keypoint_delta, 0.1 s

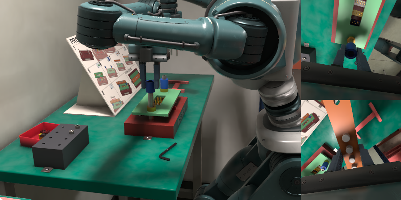R 63 257 1410, 0 100 0, 68 0 73, 40. L -10 305 1033, 0 100 0, 97 0 -24, 27. Base. Camera 456, -1 32 95, 100 3 0

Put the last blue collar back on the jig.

R500499500507501507493501492 L500505500474500507526500493 B500500500
